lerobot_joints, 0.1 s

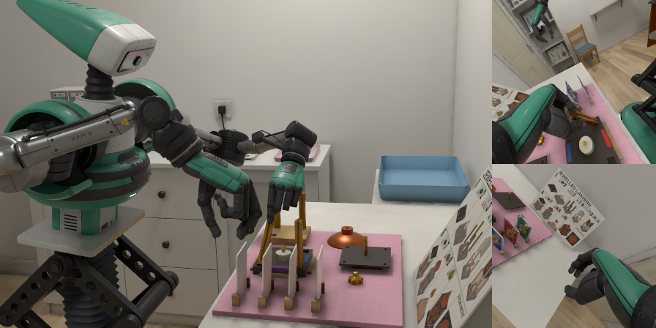R joints 76 95 -51 122 92 -68 14, 441 -345 264, 0 0 -100, 97 26 0, 24, tips 15 27 124, 23 66 125, 6 66 125, -10 40 66, -22 39 60. L joints 57 45 -48 105 104 -77 -37, 421 66 142, -21 -18 -96, -6 98 -17, 5, tips 16 -32 124, 17 -57 126, 7 -45 63, -11 -43 56, -22 -42 51. Torso joints 240. Base. Camera 700 -1192 585, -25 94 -24, 97 25 -4
{"right_j1.pos": 75.7, "right_j2.pos": 94.9, "right_j3.pos": -51.1, "right_j4.pos": 121.7, "right_j5.pos": 92.2, "right_j6.pos": -67.9, "right_j7.pos": 14.4, "right_grip.pos": 25, "right_thumb_x.pos": 15.1, "right_thumb_y.pos": 27.3, "right_thumb_z.pos": 124.3, "right_index_x.pos": 23.4, "right_index_y.pos": 66.1, "right_index_z.pos": 124.9, "right_middle_x.pos": 6.0, "right_middle_y.pos": 65.9, "right_middle_z.pos": 125.4, "right_ring_x.pos": -10.0, "right_ring_y.pos": 39.8, "right_ring_z.pos": 66.5, "right_little_x.pos": -21.5, "right_little_y.pos": 39.4, "right_little_z.pos": 60.0, "left_j1.pos": 56.5, "left_j2.pos": 45.1, "left_j3.pos": -47.6, "left_j4.pos": 104.9, "left_j5.pos": 103.8, "left_j6.pos": -76.7, "left_j7.pos": -36.7, "left_grip.pos": 5, "left_thumb_x.pos": 15.6, "left_thumb_y.pos": -31.6, "left_thumb_z.pos": 123.9, "left_index_x.pos": 16.5, "left_index_y.pos": -57.4, "left_index_z.pos": 125.7, "left_middle_x.pos": 6.6, "left_middle_y.pos": -45.4, "left_middle_z.pos": 62.8, "left_ring_x.pos": -10.6, "left_ring_y.pos": -42.7, "left_ring_z.pos": 55.6, "left_little_x.pos": -22.1, "left_little_y.pos": -41.8, "left_little_z.pos": 50.7, "t1.pos": 240.3, "forward.pos": 0.0, "left.pos": 0.0, "turn_left.pos": 0.0}

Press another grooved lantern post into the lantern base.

{"right_j1.pos": 75.8, "right_j2.pos": 94.8, "right_j3.pos": -51.0, "right_j4.pos": 121.6, "right_j5.pos": 92.2, "right_j6.pos": -68.0, "right_j7.pos": 14.5, "right_grip.pos": 25, "right_thumb_x.pos": 15.1, "right_thumb_y.pos": 27.4, "right_thumb_z.pos": 124.3, "right_index_x.pos": 23.9, "right_index_y.pos": 66.6, "right_index_z.pos": 124.7, "right_middle_x.pos": 6.0, "right_middle_y.pos": 66.1, "right_middle_z.pos": 125.5, "right_ring_x.pos": -10.0, "right_ring_y.pos": 39.8, "right_ring_z.pos": 66.6, "right_little_x.pos": -21.3, "right_little_y.pos": 39.4, "right_little_z.pos": 60.1, "left_j1.pos": 59.3, "left_j2.pos": 46.0, "left_j3.pos": -51.1, "left_j4.pos": 111.1, "left_j5.pos": 97.4, "left_j6.pos": -75.1, "left_j7.pos": -31.6, "left_grip.pos": 0, "left_thumb_x.pos": 16.9, "left_thumb_y.pos": -41.5, "left_thumb_z.pos": 121.0, "left_index_x.pos": 17.2, "left_index_y.pos": -47.1, "left_index_z.pos": 121.5, "left_middle_x.pos": 6.6, "left_middle_y.pos": -44.6, "left_middle_z.pos": 63.6, "left_ring_x.pos": -10.8, "left_ring_y.pos": -42.9, "left_ring_z.pos": 55.3, "left_little_x.pos": -21.5, "left_little_y.pos": -41.4, "left_little_z.pos": 50.6, "t1.pos": 240.1, "forward.pos": -0.2, "left.pos": 0.0, "turn_left.pos": 0.0}
